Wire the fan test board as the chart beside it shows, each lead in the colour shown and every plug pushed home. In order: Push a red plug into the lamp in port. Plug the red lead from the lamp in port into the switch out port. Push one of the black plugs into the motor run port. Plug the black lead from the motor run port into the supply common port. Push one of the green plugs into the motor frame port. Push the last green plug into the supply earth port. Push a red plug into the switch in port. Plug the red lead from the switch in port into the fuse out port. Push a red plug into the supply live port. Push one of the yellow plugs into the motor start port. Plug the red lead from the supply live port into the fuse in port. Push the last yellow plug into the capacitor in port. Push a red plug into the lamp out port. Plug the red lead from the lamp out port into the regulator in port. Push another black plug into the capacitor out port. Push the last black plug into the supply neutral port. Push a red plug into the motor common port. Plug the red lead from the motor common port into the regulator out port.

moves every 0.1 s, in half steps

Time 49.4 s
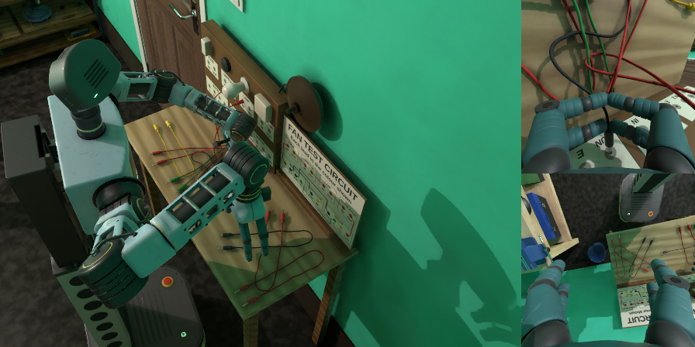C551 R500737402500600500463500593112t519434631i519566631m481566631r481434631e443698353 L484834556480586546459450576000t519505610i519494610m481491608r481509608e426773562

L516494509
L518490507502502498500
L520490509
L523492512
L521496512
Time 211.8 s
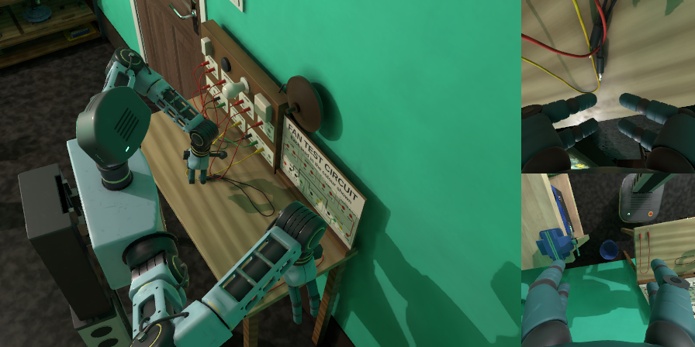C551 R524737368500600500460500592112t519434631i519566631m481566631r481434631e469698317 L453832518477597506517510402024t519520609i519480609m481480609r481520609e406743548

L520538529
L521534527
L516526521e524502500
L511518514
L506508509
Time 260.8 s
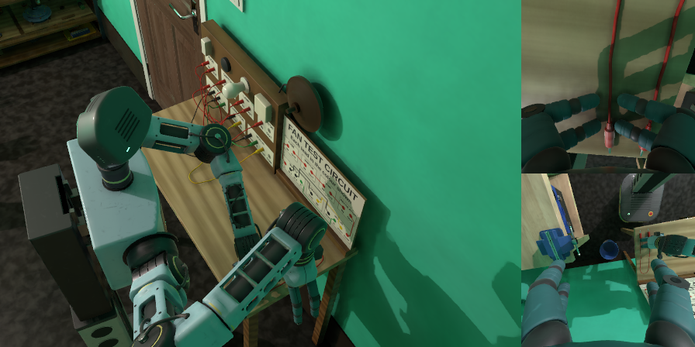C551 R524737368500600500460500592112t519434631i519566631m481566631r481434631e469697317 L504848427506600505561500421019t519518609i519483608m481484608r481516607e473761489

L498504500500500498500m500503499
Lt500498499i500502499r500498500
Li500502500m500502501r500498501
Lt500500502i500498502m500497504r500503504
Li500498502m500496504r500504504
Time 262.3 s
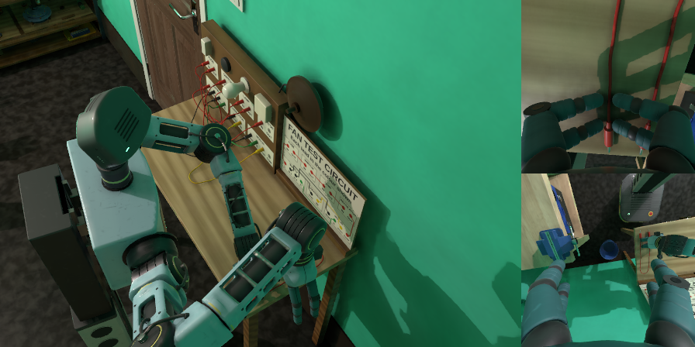C551 R524737368500600500460500592112t519434631i519566631m481566631r481434631e470697317 L504847427507600505561500421008t519512609i519488609m481487608r481512608e473761489

Lt500495500i500505501m500504501r500496501
Lt500495500i500505500m500504501r500496501
Lt500495500i500505500m500504501r500496501
Lt500496500i500505500m500498501r500502501
Lt500498498i500502498m500502499r500498499
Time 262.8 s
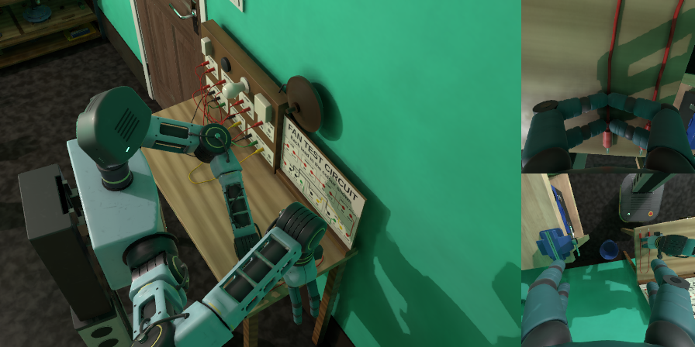C551 R524737368500600500460500592112t519434631i519566631m481566631r481434631e469697317 L504848427507600505561500421000t519506610i519493610m481491608r481509608e473761489

Lt500497497i500504496m500504498r500496498
Li500504496
hold
Li500504498r500496499
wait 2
L498496502
L498490502
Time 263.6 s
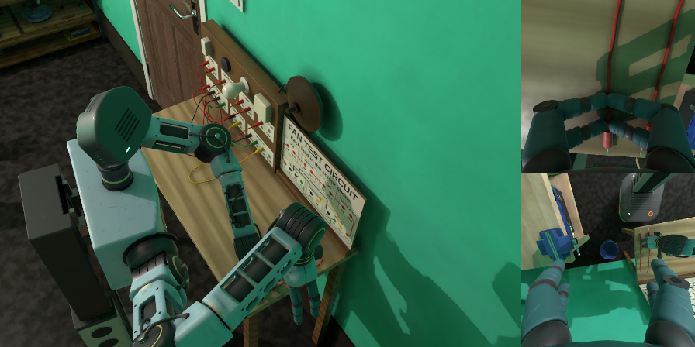C551 R524737368500600500460500592112t519434631i519566631m481566631r481434631e469697317 L504847427507600505561500421000t519505608i519494609m481491608r481509608e473761489

L498476509500496500500
L495462517500488500500e504474522
L491454538498470498500e500468545
L487452563498450498500m500504498
L482456591496428499500
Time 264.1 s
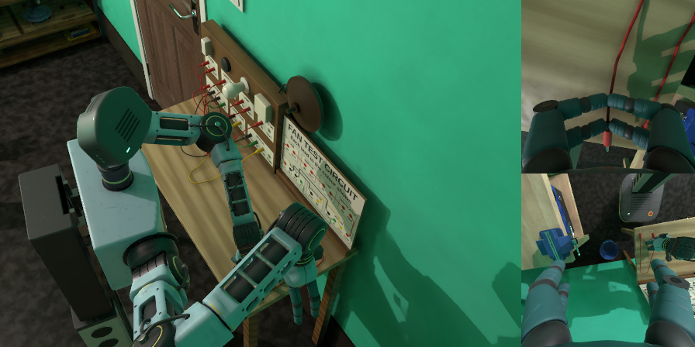C551 R524737368500600500460500592112t519434631i519566631m481566631r481434631e469697317 L503840434507600505574498433000t519505608i519494609m481491608r481509609e473756495

L478460612494410499500
L475464627493398497500
L471466631493392497500
L469470630495390495500
L469472628495388495500
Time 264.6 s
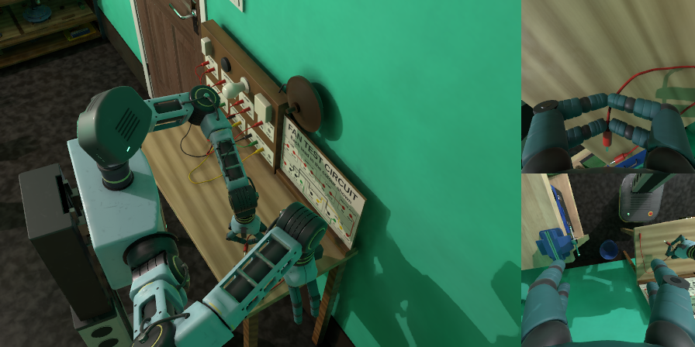C551 R524737368500600500460500592112t519434631i519566631m481566631r481434631e469698317 L499833459506600504600494498000t519505608i519494609m481491608r481509609e464753518

L470476625497388494500e423484588
L472476623499388494500
L472478621499388494500
L473478619501388494500
L475478617501388494500
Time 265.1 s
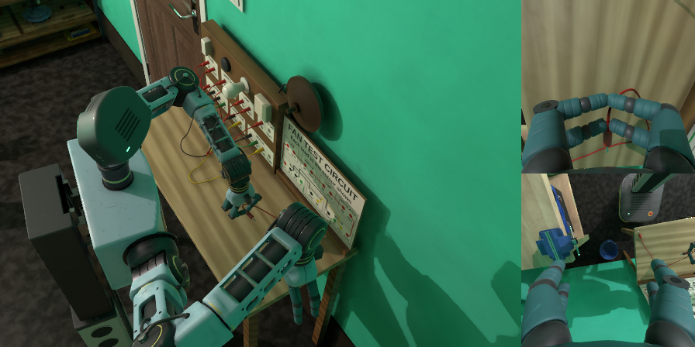C551 R524737368500600500460500592112t519434631i519566631m481566631r481434631e469698316 L495828483507599508572490568000t519505608i519494609m481491608r481509609e448750535

L476482614503388495500
L480490612503388495500
L482500611505388495500e444496525
L484512611507388495500e453498519
L488524610508390497500e464502513
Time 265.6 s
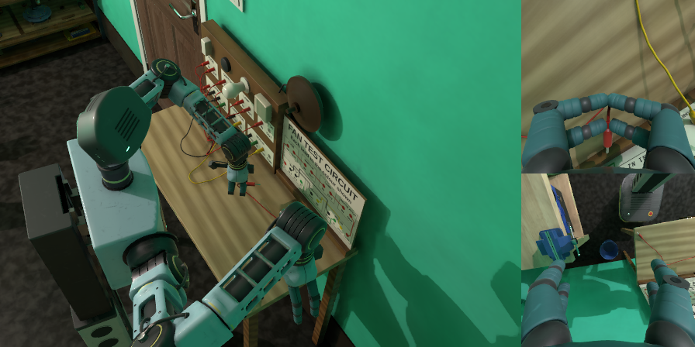C551 R524737368500600500460500592112t519434631i519566631m481566631r481434631e469698317 L492828506502599513502487599000t519505608i519494609m481491608r481509609e434749542

L495530605508398497500
L504532599508408499500
L518526584506428499500
L527520570504448499500
L532510551504470499500
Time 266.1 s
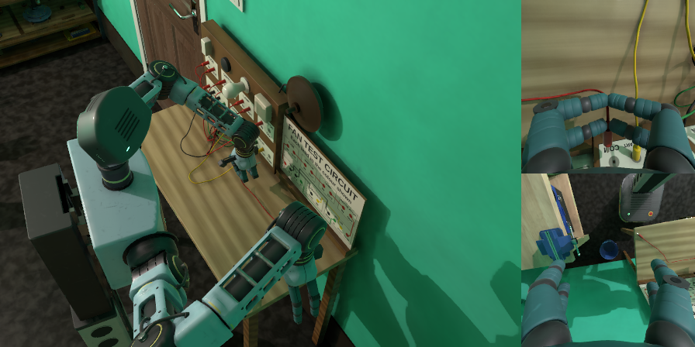C551 R524737368500600500460500592112t519434631i519566631m481566631r481434631e469698317 L495833524494599516450483585000t519505608i519494609m481491608r481509609e432751543

L529504535
L520500521
L512500510
hold
hold
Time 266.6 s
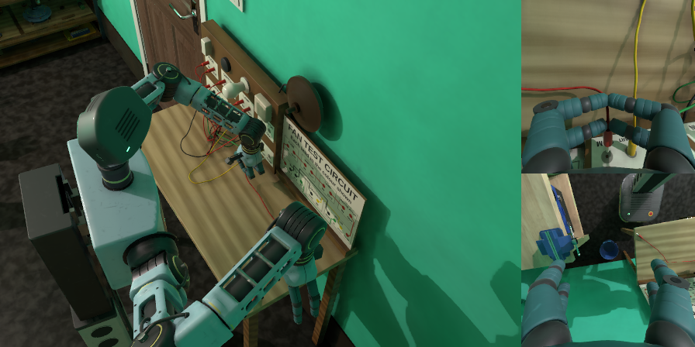C551 R524737368500600500460500592112t519434631i519566631m481566631r481434631e469698317 L498834527493598517447482583000t519505608i519494609m481491608r481509609e434752542

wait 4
L500498500
hold
L500498498
hold
hold
hold
L500500502
L505502503500498498500
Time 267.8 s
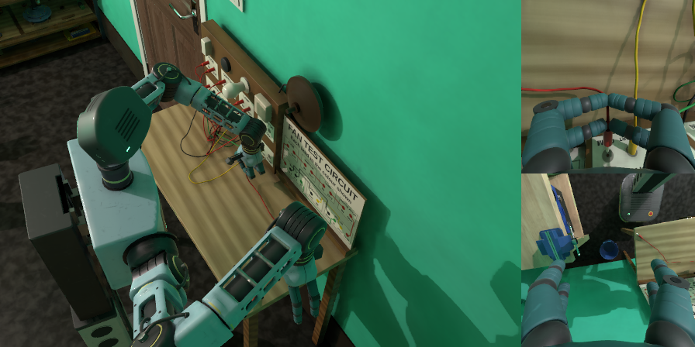C551 R524737368500600500460500592112t519434631i519566631m481566631r481434631e469698317 L499834527494598517447482583000t519505608i519494609m481491608r481509609e435752542

L509502506500496498500
L514502510
L516500511
L518498511
L516494511
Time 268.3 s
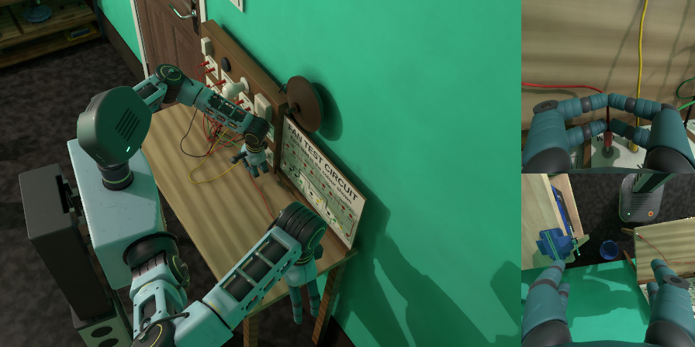C551 R524737368500600500460500592112t519434631i519566631m481566631r481434631e469698317 L502834529494598516446483582000t519505608i519494609m481491608r481509609e437752541

L516492511
L516492511
L519492513
L519494513
L516498511
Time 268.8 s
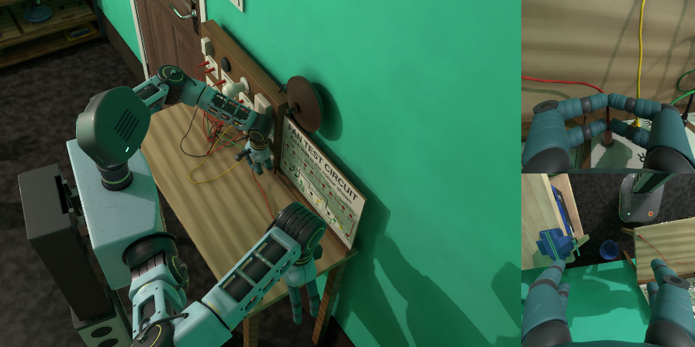C551 R524737368500600500460500592112t519434631i519566631m481566631r481434631e469698317 L505833531494598516446483582000t519505608i519494609m481491608r481509609e439752540

hold
hold
hold
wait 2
Lt500499499i500502498m500502498r500497498
L500498502t500505500i500496499m500497499r500503499
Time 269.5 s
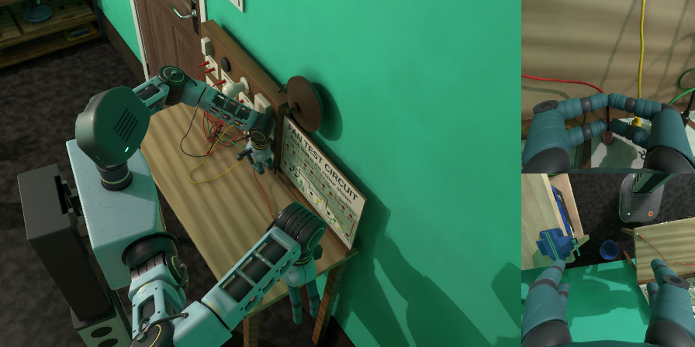C551 R524737368500600500460500592112t519434631i519566631m481566631r481434631e470698317 L506833531494598517446483582000t519506608i519494609m481491608r481509609e440752539

L498498500t500512500i500489500m500491500r500509500
L496498499t500513501i500487501m500489501r500511501
L488498492m500489501r500510501
L481498487t500505500m500494500r500505500
L477492484t500502500m500498500e491492506
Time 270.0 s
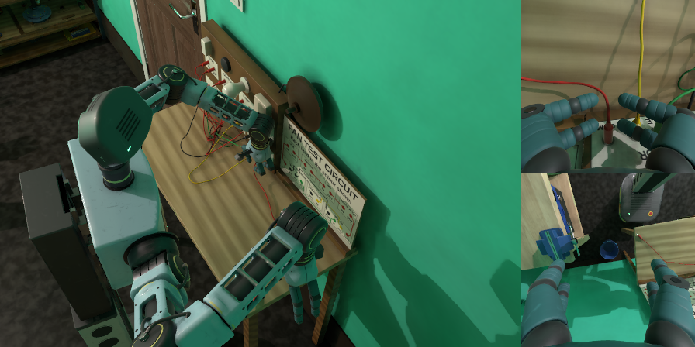C551 R524737368500600500460500592112t519434631i519566631m481566631r481434631e469698317 L505833531494598517446483582022t519519609i519481609m481480609r481520609e439752540

L472488481e487488508
L471482473498504500500
L468478461498510500500
L469474443496522501500
L469476422496534501500
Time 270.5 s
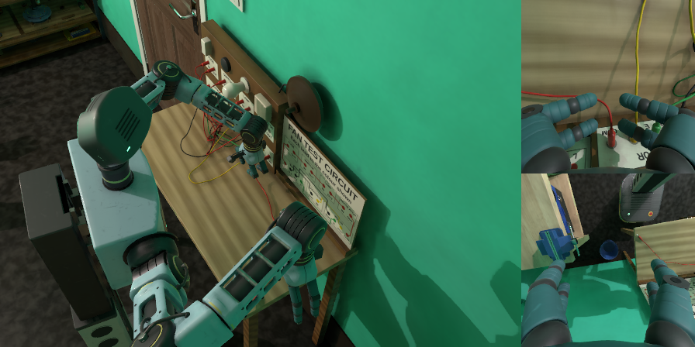C551 R524737368500600500460500592112t519434631i519566631m481566631r481434631e469698317 L500829525495599516450484585024t519520609i519480609m481480609r481520609e435750542

L472482402496550503500
L475488387494564503500
L481494375492574503500
L487498372492578503500
L494504371493582505500e558506471
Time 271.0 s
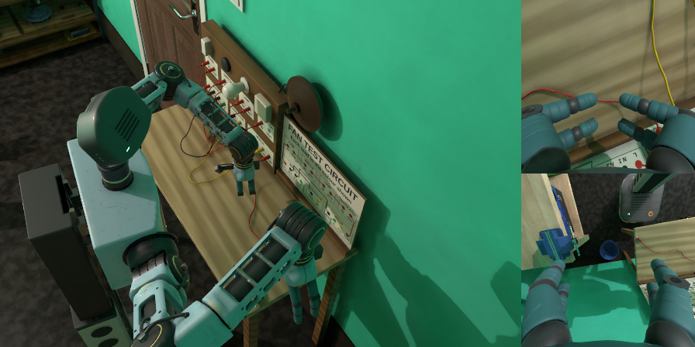C551 R524737368500600500460500592112t519434631i519566631m481566631r481434631e469698317 L495827502500599514490486599024t519520609i519480609m481480609r481520609e438750541

L503508371493586505500e568504463
L513512372493590505500
L521516370493592505500
L527516371495592507500
L529518371495592507500
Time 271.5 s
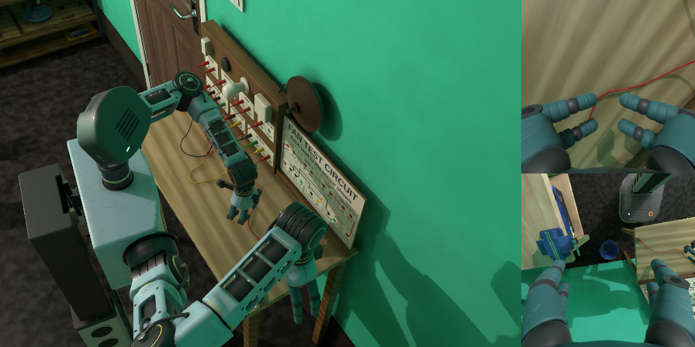C551 R524737368500600500460500592112t519434631i519566631m481566631r481434631e469698317 L498830476503600509550491586024t519520609i519480609m481480609r481520609e453752530

L529518369497592507500
L528518367497592507500
L528518365499590506500
L528518365499588506500
L525520363501588506500
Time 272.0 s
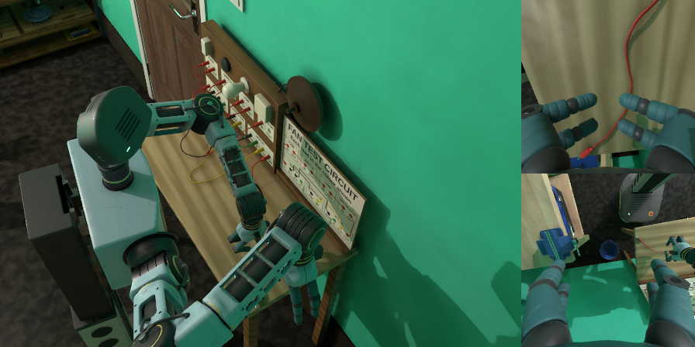C551 R524737368500600500460500592112t519434631i519566631m481566631r481434631e469698317 L503834449501600507592496539024t519520609i519480609m481480609r481520609e468756510

L522520364501586506500e547512371
L517522373501576504500e536512373
L514524388500564502500
L508524413500548500500
L503522438500532500500
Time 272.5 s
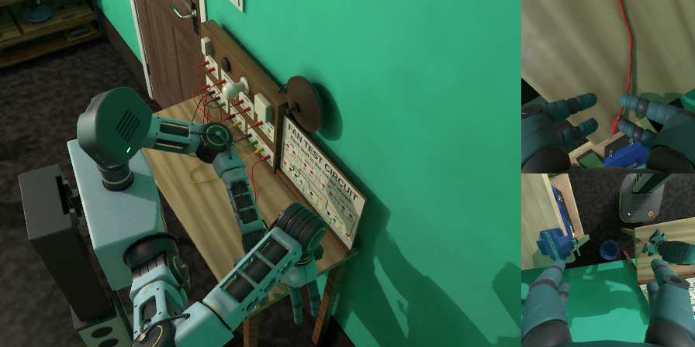C551 R524737367500600500460500592112t519434631i519566631m481566631r481434631e469697317 L507839424501600508599500489024t519520609i519480609m481480609r481520609e474759486

L502518465
L499512482
L499506492500502498500
hold
hold
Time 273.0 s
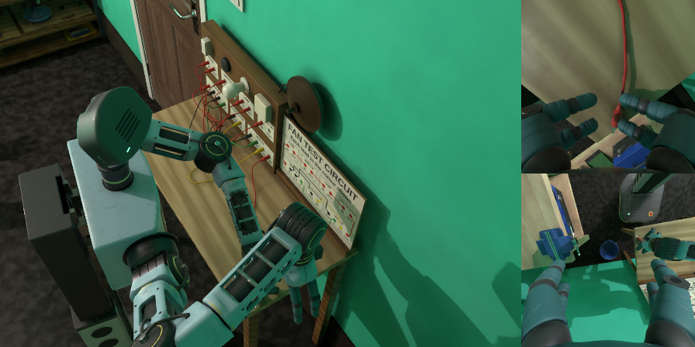C551 R524737368500600500460500592112t519434631i519566631m481566631r481434631e469697317 L507841420502600508598500481024t519520609i519480609m481480609r481520609e474761480

hold
L511506506500512500500t500496500i500504500m500504500r500496500
L524516510500524500500t500498499i500503498m500502499r500497499
L528526511500528500500t500497500i500504500m500504500r500496500
L524532508500524500500t500499499i500503499m500502499r500498499
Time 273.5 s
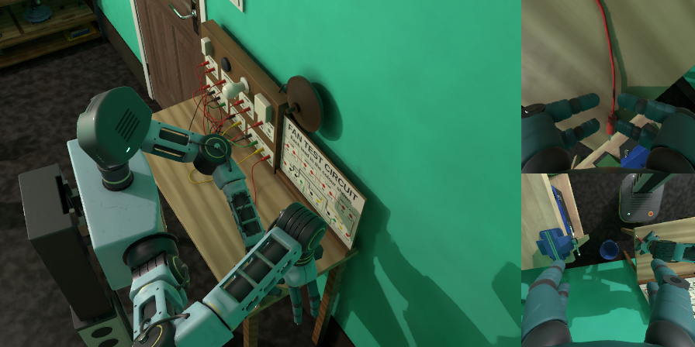C551 R524737368500600500460500592112t519434631i519566631m481566631r481434631e469697317 L510844421502600508595500470018t519517609i519483609m481483608r481517609e474761479

L513530506t500499501i500501501m500502501r500499501
L507524505500508498500t500498499i500502499m500502499r500498499
L500514502t500500501i500500501m500499500r500500501
Lm500500501
Lt500500501
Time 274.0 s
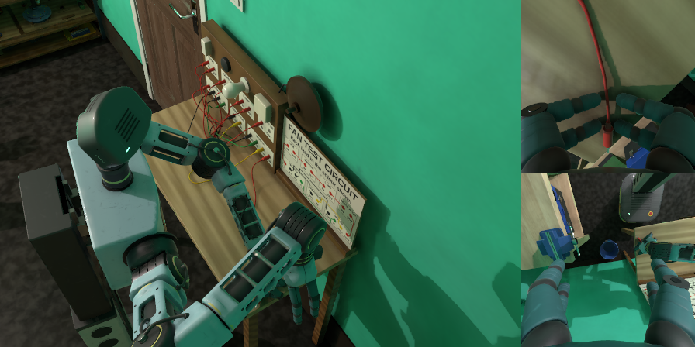C551 R524737368500600500460500592112t519434631i519566631m481566631r481434631e469697317 L512848421503600508594500466016t519516609i519484609m481484608r481515608e473763477

hold
Lr500501502
Lm500499503
Lt500495500i500505500m500503502r500497502
Lm500504501r500496501
Lt500494499i500506499m500504501r500496501
Lt500494499i500506499m500504501r500496501
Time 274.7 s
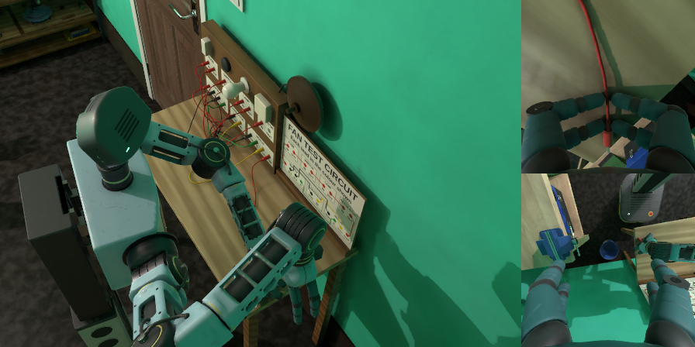C551 R524737368500600500460500592112t519434631i519566631m481566631r481434631e469698317 L512848421503600507594500465005t519510609i519489609m481489608r481512608e473764477

Lt500495500i500505500m500504502r500496502
Lt500495500i500505500
Lt500495500i500505500m500498501r500502501
Lt500499499i500501499m500500501r500500501
Lt500497497i500505496m500503499r500497499
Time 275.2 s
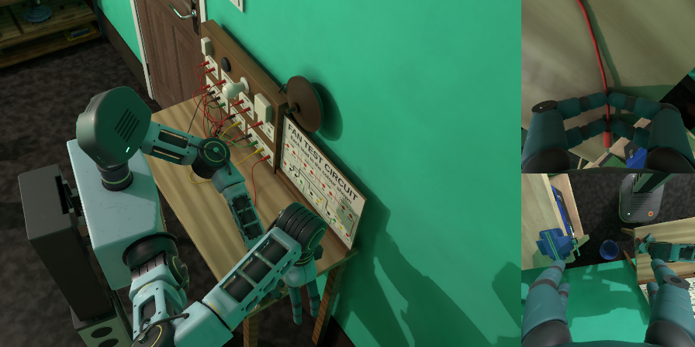C551 R524737368500600500460500592112t519434631i519566631m481566631r481434631e469697317 L512848421503600507594500465000t519507611i519491611m481490608r481510608e473763477

Lt500496496i500506495m500504498r500495498
hold
Lm500504499r500496499
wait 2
L498496502
L496490503
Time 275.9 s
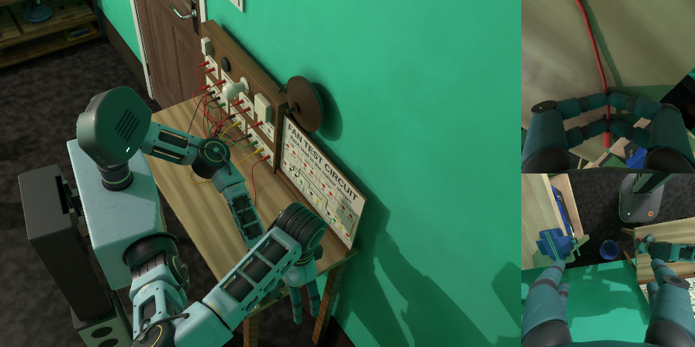C551 R524737368500600500460500592112t519434631i519566631m481566631r481434631e469697317 L512847421503600507594500465000t519507610i519492610m481491608r481509608e473763477

L496476509502496500500
L493462518500490498500
L487450541497476496500
L481446564497460494500e504462585
L472446593495442493500e492464611
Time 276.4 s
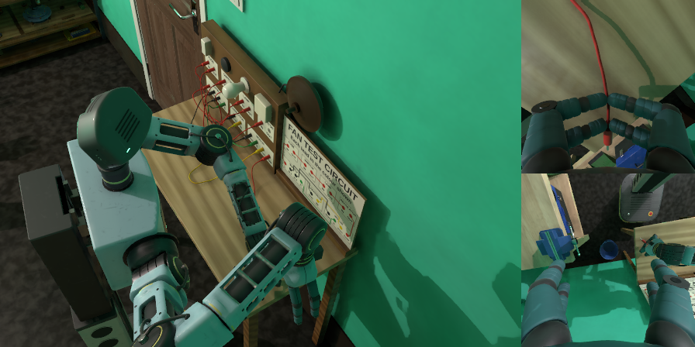C551 R524737368500600500460500592112t519434631i519566631m481566631r481434631e469698317 L510840428505600507598497479000t519507610i519492610m481491609r481509609e474760486

L466450614494426491500e479462628
L461452629494418491500e462470635
L460452636496412489500e449470633
L460452636498410488500
L460454634500410488500
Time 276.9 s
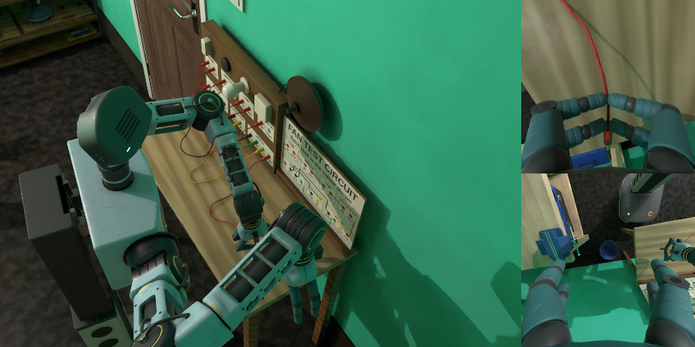C551 R524737368500600500460500592112t519434631i519566631m481566631r481434631e469698317 L504830454509599507593489536000t519507610i519492610m481491609r481509609e467753513

L459454632502410487500
L459454632504410489500
L461454631506408489500
L463454631506408489500
L465454629508408490500
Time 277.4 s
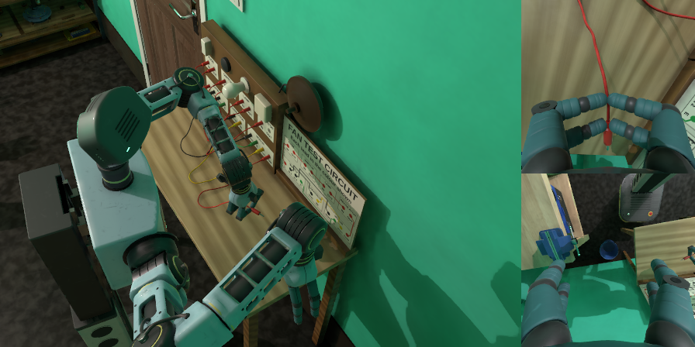C551 R524737368500600500460500592112t519434631i519566631m481566631r481434631e469698316 L498821480512598515553481583000t519507609i519492610m481491609r481509609e452748532

L467454628510408490500e426472552
L469454628513408492500e431472543
L471454627513408494500e434476537
L472454625513408495500e440480529
L474454625513410495500e446478524
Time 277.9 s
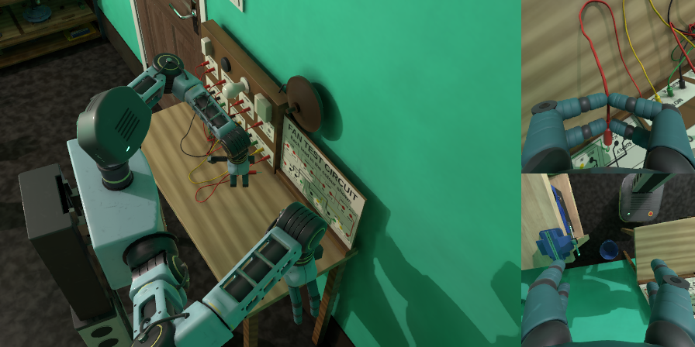C551 R524737368500600500460500592112t519434631i519566631m481566631r481434631e469698316 L492811505503596527493473596000t519507609i519492609m481491609r481509609e438743542

L482456621514416497500
L491460614514424499500
L506470597510440500500
L519478580508456501500
L527486558506474501500
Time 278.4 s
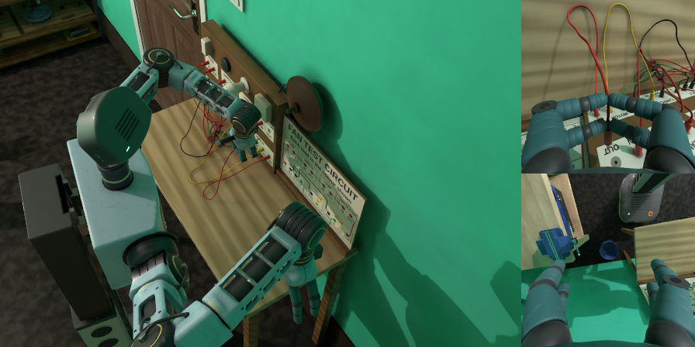C551 R524737368500600500460500592112t519434631i519566631m481566631r481434631e469698317 L493805526490594532452467582000t519507609i519492609m481491609r481509609e432740544

L528492540
L520496523502494500500
L512498512
hold
hold
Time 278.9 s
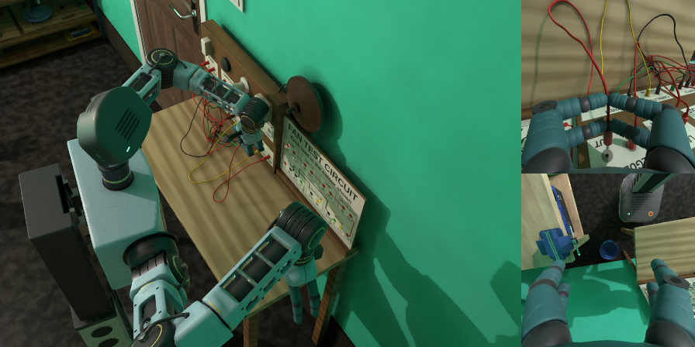C551 R524737368500600500460500592112t519434631i519566631m481566631r481434631e469698317 L497804530489594533449466579000t519507609i519492609m481491609r481509609e434740543

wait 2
L502500502
L505498503
L509498506
L514498510502500500500
L516498511
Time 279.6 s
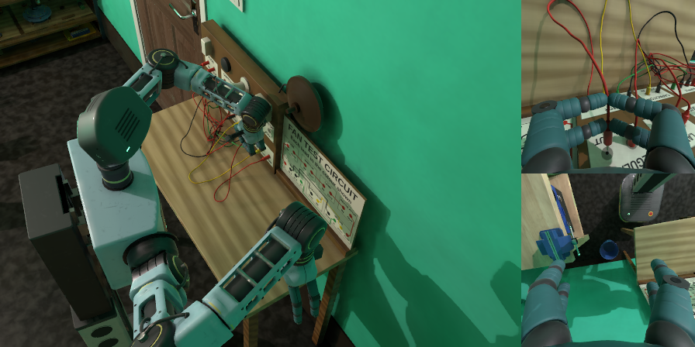C551 R524737368500600500460500592112t519434631i519566631m481566631r481434631e469698317 L499804531489594533449466579000t519507609i519492609m481491609r481509609e435740543

L518498511
L518494511
L518490509
L518490509
L518490511
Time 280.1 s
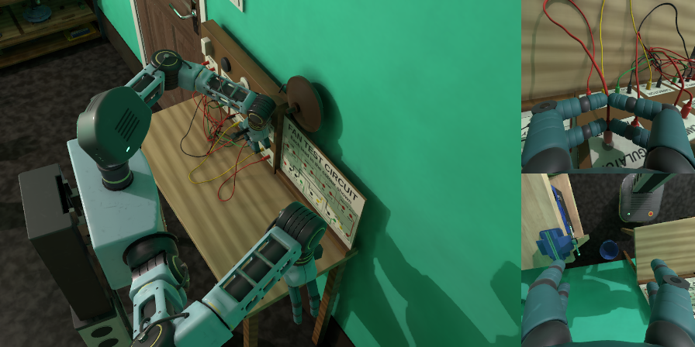C551 R524737368500600500460500592112t519434631i519566631m481566631r481434631e469698317 L502803533489593534449465579000t519507609i519492609m481491609r481509609e438740542

L519494513
L516498511
hold
hold
hold
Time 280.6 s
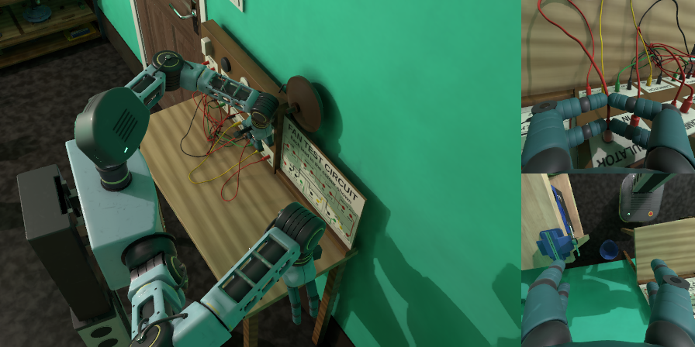C551 R523737368500600500460500592112t519434631i519566631m481566631r481434631e470698317 L505803534489593534449465579000t519506609i519492609m481491609r481509609e440740541

hold
L503498504
hold
Lt500499498i500503497m500502498r500498498
Lt500506500i500495500m500495500r500505500
L500498502t500515500i500486500m500487500r500513500
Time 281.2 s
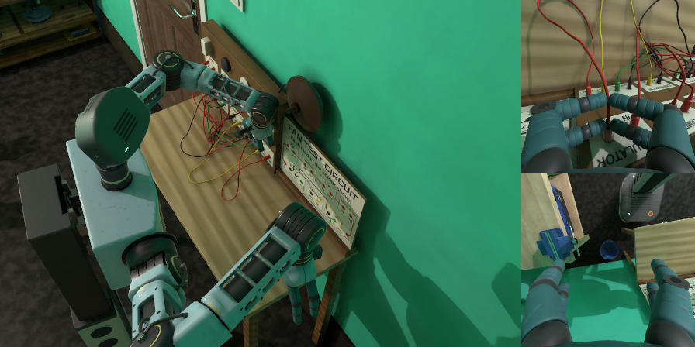C551 R524737368500600500460500592112t519434631i519566631m481566631r481434631e470698317 L505803534489593534449465579003t519510609i519490609m481489609r481511609e440740541

L498498500t500517501i500484501m500485501r500515501
L491500496i500487500m500487500r500514500
L484498493t500506500i500493500m500493500r500511500
L479496488r500508500
L477492484r500502500
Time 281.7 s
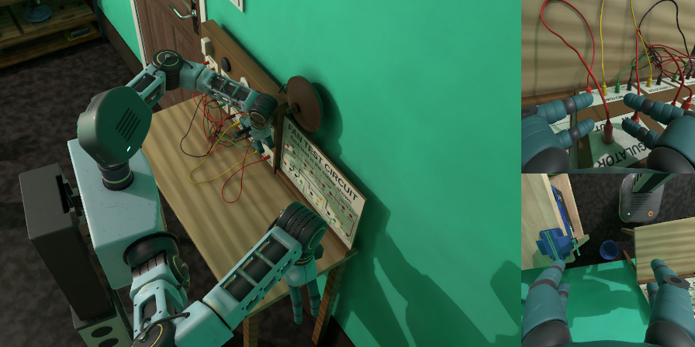C551 R524737368500600500460500592112t519434631i519566631m481566631r481434631e469698317 L503802533489593534449466579033t519525610i519475610m481475609r481525609e439740541

L474488478r500501500
L468482471498500500500r500499500e485488507
L462478460494500499500
L451474446489500498500
L438474430483500495500
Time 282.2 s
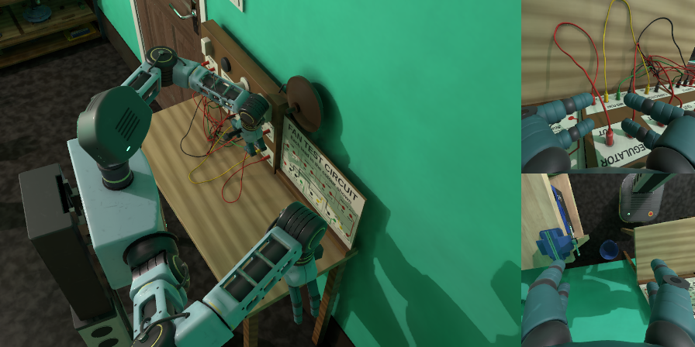C551 R524737368500600500460500592112t519434631i519566631m481566631r481434631e469698316 L496799525491595531449469580033t519525610i519475610m481475609r481524609e434738543

L425478416476500492500
L415482406470500491500
L408484399466498490500
L410486401466498490500
L418488409468498492500
